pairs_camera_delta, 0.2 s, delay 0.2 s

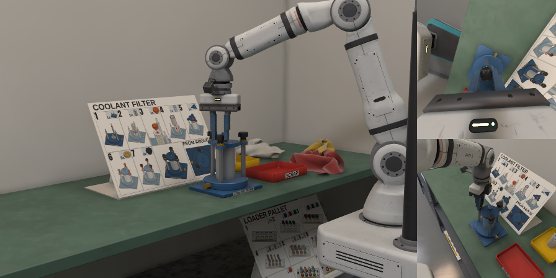R 34 -9 1517, 1 99 15, -96 -3 29, 25. Camera 401, -1 -99 -16

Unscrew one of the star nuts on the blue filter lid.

position x=+1 y=+0 z=-1 rotation rx=-0.5 ry=-55.5 rz=-8.2 grip=-5
